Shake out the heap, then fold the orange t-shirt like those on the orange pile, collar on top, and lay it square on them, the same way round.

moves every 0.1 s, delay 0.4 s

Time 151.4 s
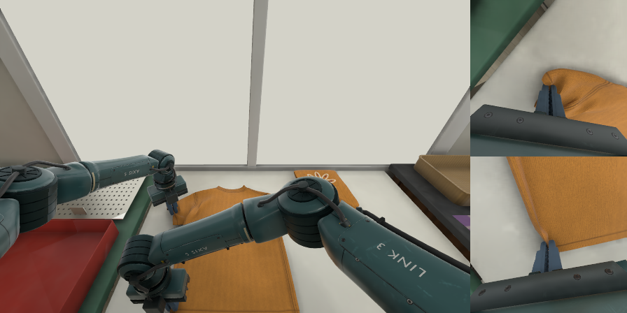C535 R465643299509600500600491499003e530561302 L447641369499600503585499553003e417556305 E500535

R505492500501500505500 L513483500503509503500
R506492500501500505500 L516483500504510503500
R507492500500500506500 L520483499504511504500
R508493500500500506500 L522484500504511504500
R509493500500500506500 L525486500503511504500
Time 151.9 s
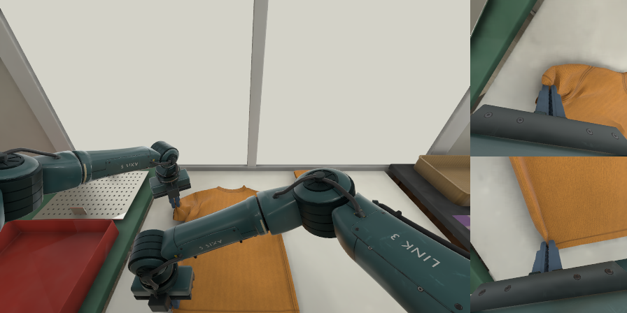C535 R466639299501600501600499499003e537559305 L451632369495600509592501539003e416550305 E500535

R510494500500500506500 L527487500503511505500e517488506
R511495500501500506500 L529490500504512505500
R511495500501500506500 L530493500504512505500
R511496500500500507500 L530496500503512505500
R511499500500500507500e523499500 L530499500503511505500
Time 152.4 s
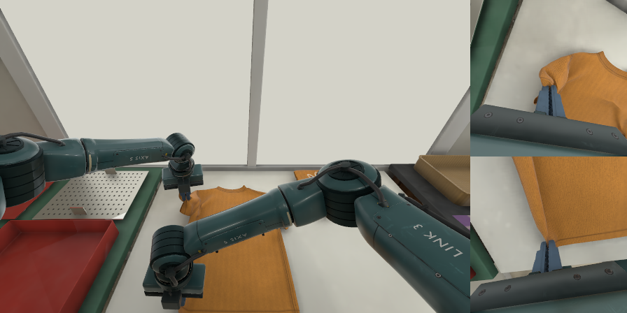C535 R470635299490599502599510499003e548557308 L463623368491598517598506520003e421543307 E500535

R511500500500500506500e520499499 L530502501503511506500
R511501500501500506500e522500499 L530505500503511506500
R510502499501500506500 L528508500503511506500
R510503500500500506500 L526510500503511506500
R509504500500499506500 L522512500503511506500
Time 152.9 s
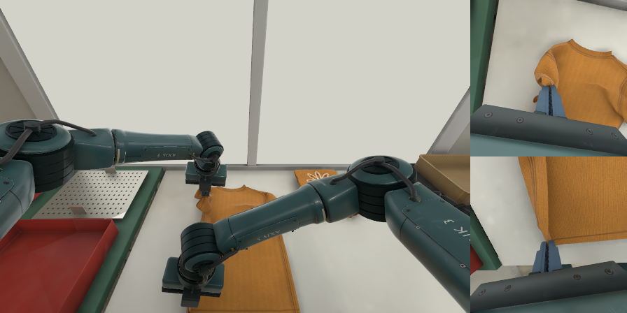C535 R476633299478597503597522499003e561557308 L480620369486595526599515499003e435542310 E500535

R507505500501499506500 L520514500503510506500
R506505499501500506500 L517514501503509505500
R505506500500501505500 L514516500502509505500
R504506500500500505500 L512516500502509506500
R503506500500500505500 L509516500502508506500
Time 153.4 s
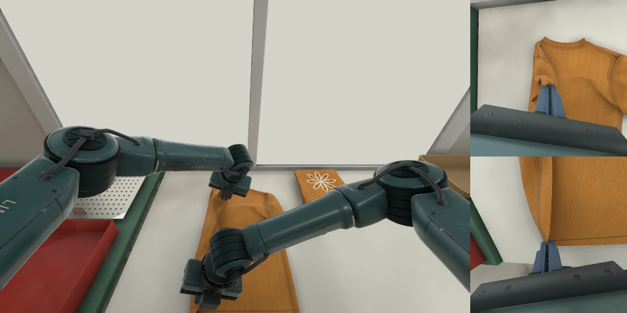C535 R482635299467594504594533500003e571559307 L494626368481592535594527480003e449546310 E500535

R503505500501500504500 L507515500501507505500
R502506500501500504500 L505514500501507504500
R501506500500500504500 L503513500501506504500
R500505501500500503500 L501512500501505504500
R500503500500500502500 L501509500501504503500
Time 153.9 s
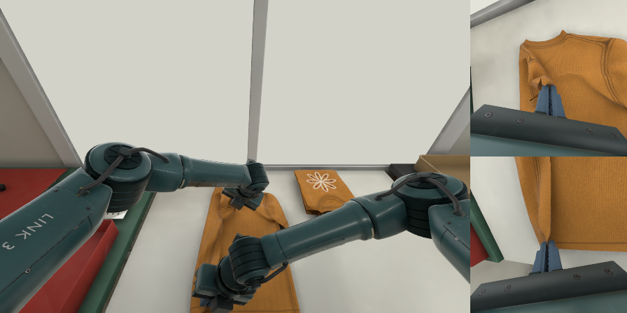C535 R484638299458591505591542500003e578563304 L501634368477588541586538467003e458552308 E500535

L500504500
hold
hold
hold
hold
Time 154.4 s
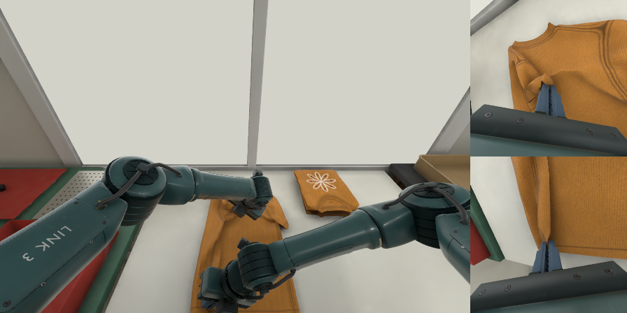C535 R485640299453588505588547501003e581565302 L502640369476586545580544460003e461556307 E500535

hold
R502501501500500504500 L500501501500500501500
R504501501500500507500 L501501501500499502500
R505501500500500508500e517503492 L502501499500499502500e504508498
R505501499500500508500 L501501499500500502500e502508498
R503501499500500505500
R501500500 L500501500500500501500
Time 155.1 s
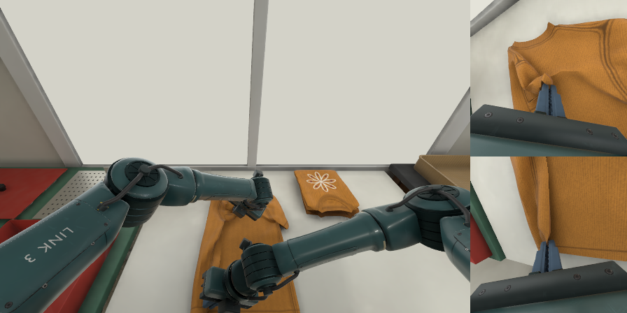C535 R486641299449586505586551501003e584567301 L502640369474586545580545460003e462557306 E500535

hold
L500500500
hold
R500500500500500500517 L500500500500500500517
hold
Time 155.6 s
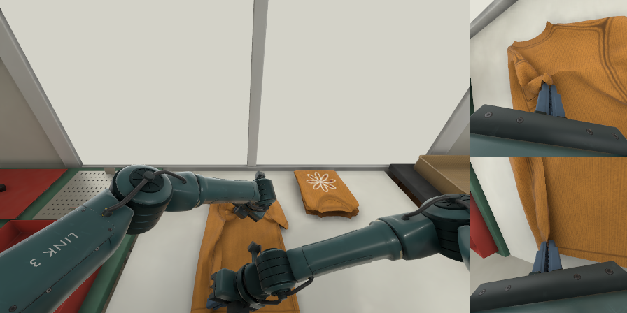C535 R487641299443582505582557501003e588568299 L502641368472585545579547461003e463559306 E500535

hold
hold
hold
hold
hold
R503499500 L504499499
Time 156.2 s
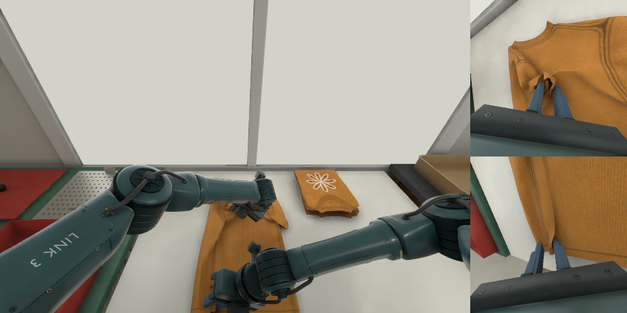C535 R487641299443582505582557501020e588568299 L502641368472585545579547461020e463559306 E500535

R506498500 L507498497
R508496500 L510497495
R509496500 L510495494500500500503
R510495500 L507494494
R512494500500499500504 L505493493
R514491502501499498500 L502490491500500498500
R516488503502499496507e508481501 L501487490500499496504
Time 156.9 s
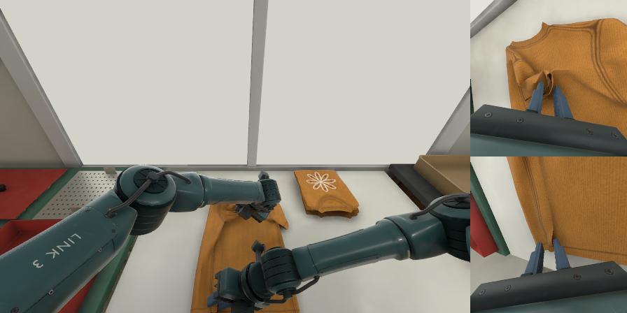C535 R490640299443582505582557501020e591566298 L506640366472585545579547461023e465559305 E500535

R518484506503498493500 L499482489499498493500
R521481508503497491510 L500479487498498491503
R523479509504497490500 L499477486498497490500
R524478510504497490500 L499477486497497490500
R526478512504496491500e511469496 L498477486497497490500
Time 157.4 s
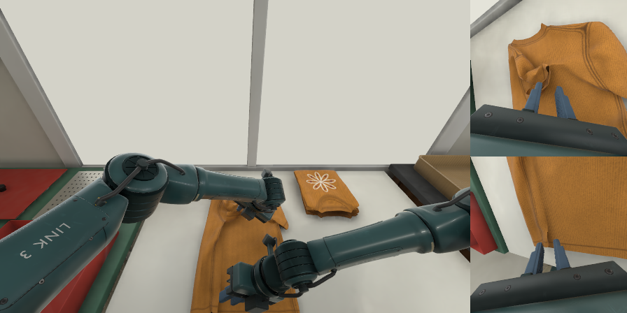C535 R498634300447585507585552504024e596558297 L507633361477587544582542461027e459552308 E500535

R529478515505496492504 L496478487497497491505
R532477519506497493500 L492478487496497491500
R534477521506497493500e518474484 L489477487496497490500
R535477524506496492500 L487477488496497490500
R535477525506496492504 L485478488495497491504
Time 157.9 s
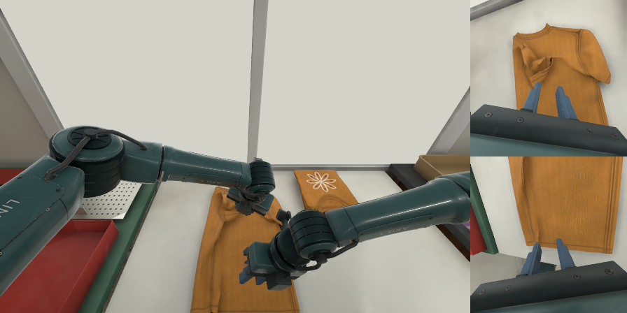C535 R513621307462592511592537513034e603541295 L506620354491592539591524465035e444542310 E500535

R536478525506497493500 L485480488495497491500
R534479523506497494500 L486481489496497491500
R529481520505497494500 L487483491496497493500
R523484517504498495500 L490486492496497494500
R514491510503499497500 L494492495
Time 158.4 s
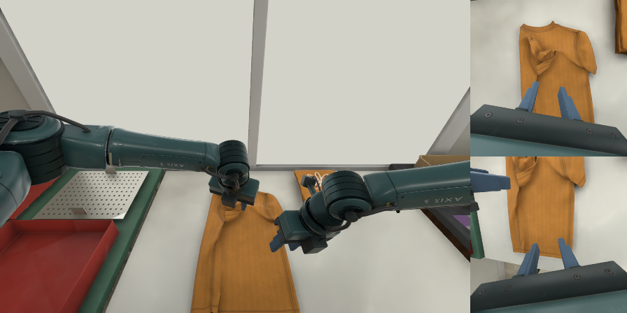C535 R532608319473594519595522523038e613531285 L499608347507595532595504469039e426537308 E500535

R505497503
hold
hold
hold
hold
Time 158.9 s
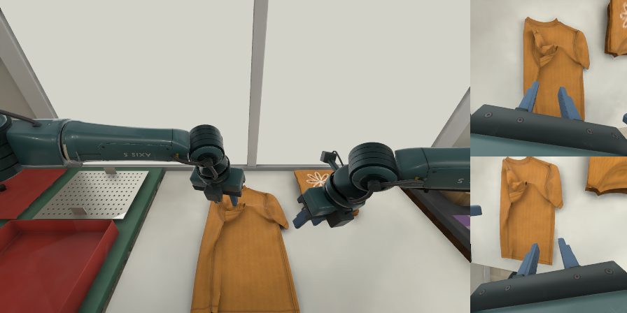C535 R542602326479595524595514527038e617528279 L495602344514595528596494473039e417535306 E500535

R499501500
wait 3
R496503507501495499500e493496507 L499502496499499500500
R491506516501490498500 L497503492498499500503
R488507521502488497500 L496504490498499500500
R486507523502486497500 L496505488498498500500
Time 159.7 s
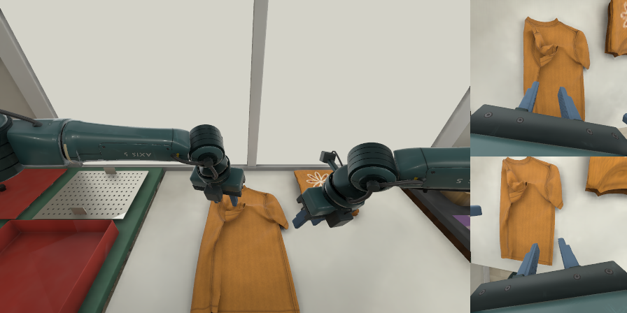C535 R542602326479595524595514527038e617528279 L495602344514595528596494473039e417535306 E500535

R486508526503484497500 L496506487497498500500
R485509528503483497500 L495506486497498500500
R484509529503483497500 L494506485497497500500
R483509529503483497500 L495506484496497500500
R483510529504482497500 L495506484496498501500
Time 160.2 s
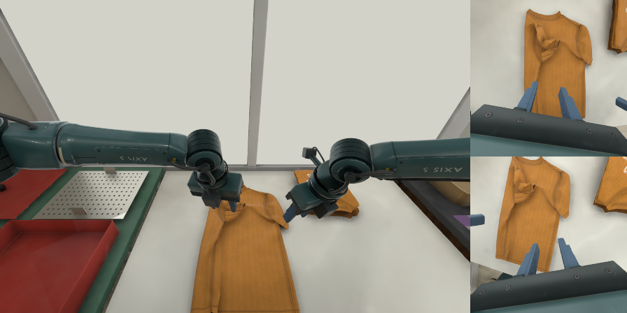C535 R536605336479595522588509547038e608528289 L493604339513596525597493475042e415536305 E500535

R483511528504482497500 L494506484497498501500e496498498
R484511527503483497500 L494507484497497500500
R484511525503483497497 L494507483496497500500
R485512522503484498500 L495507483496497501500
R486512518503485498500 L495507483496497501503
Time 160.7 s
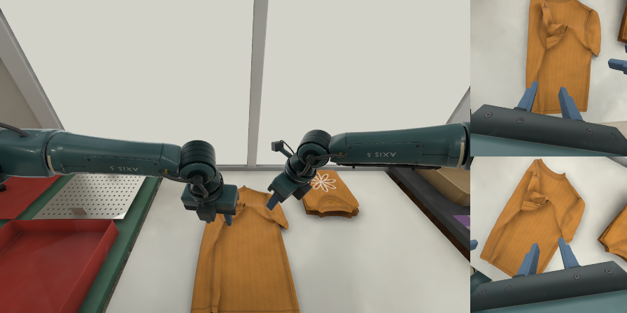C535 R528611352477595520568501573038e595534299 L490607330511598519598492480042e412537304 E500535

R488513515503487498500 L494507483496497500500
R488514514502488499500 L494507483497497500500
R488515512502488499500 L494506484497498501500
R488516511502488499500 L495506484496498501500
R488517511502489499500 L495506485497497501500
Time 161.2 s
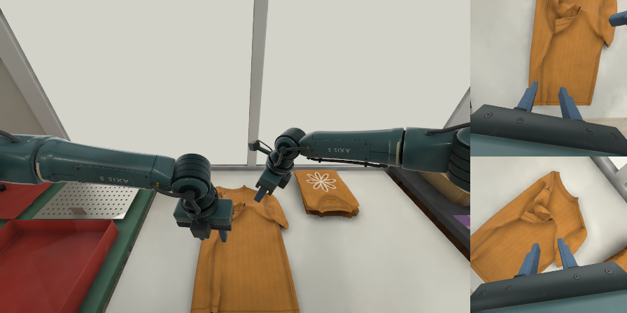C535 R519617364476596517543495590035e583542305 L487611321510599513599492487045e409539303 E500535

R489518510502489499500 L495506486497497501500
R490517509502490499500 L495505487497498500500
R490516509502491499500 L496505488497498500500
R491514508502492499500 L497505489498498501500
R493512506501493499500 L497504490498499501500
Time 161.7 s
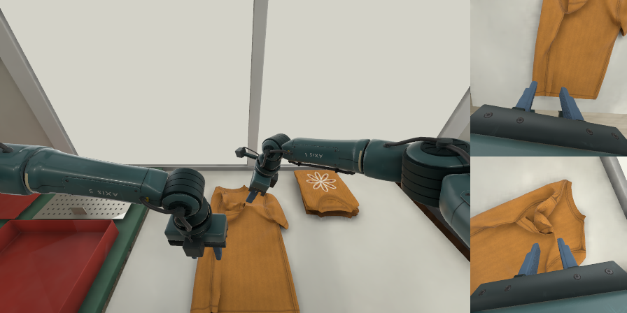C535 R513626370475596514522492597035e572551308 L484614312508599508599493492045e407540302 E500535

R497506504
R499502501
L500500500
R500500500
R500501500
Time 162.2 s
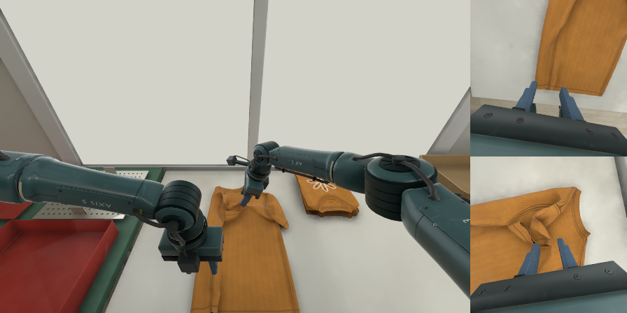C535 R508634374474596512506489599035e562557308 L482617306507600503600493495045e406542301 E500535

R499505499500500499500
R498509498499500498500
R498513498498500498500
R498515498498500497500
R498514498
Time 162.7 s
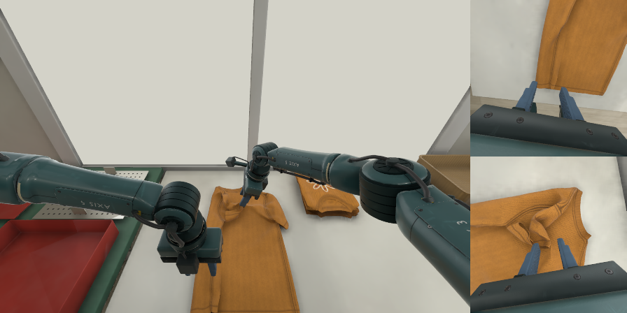C535 R508635374475596512506489599035e562557308 L482617306507600503600493495045e406542301 E500535

R498511498499500498500
R500506499
hold
hold
R500500500500500500489
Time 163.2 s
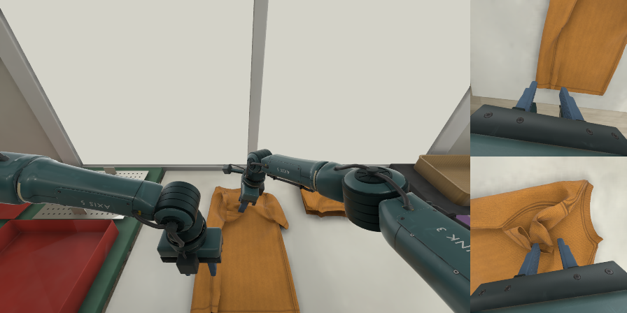C535 R507642373479597509505492600035e555562307 L482617306507600503600493495045e406542301 E500535

hold
hold
hold
hold
hold
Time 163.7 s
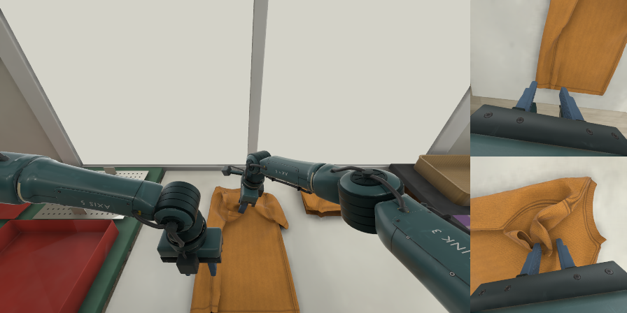C535 R507642373479597509505492600024e555562307 L482617306507600503600493495045e406542301 E500535

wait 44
R500501500500500500490
hold
hold
hold
hold
hold
hold
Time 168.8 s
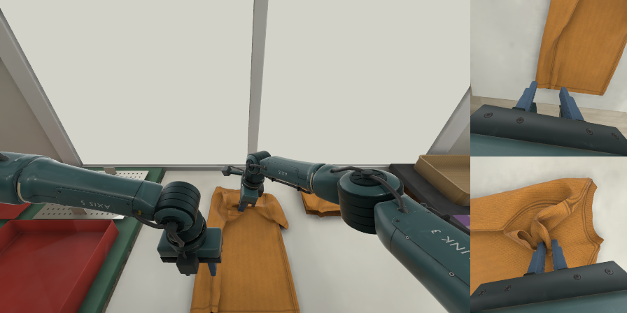C535 R507642373479597509505492600014e554562307 L482617306507600503600493495045e406542301 E500535

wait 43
R500500500500500500493
R500500500500500500493
R500500500500500500494
hold
hold
hold
hold
hold
hold
hold
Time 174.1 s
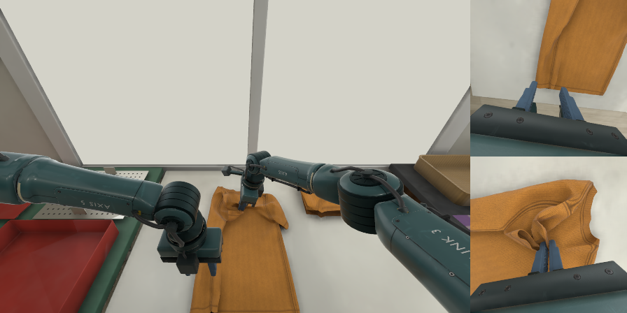C535 R507642373479597509505492600004e555562307 L482617306507600503600493495045e406542301 E500535

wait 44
R498495500
R496490500501500500500
R495487501502500500500
R494486501502500500500
R494485501502500500500
R494484501502500500500
R495486500
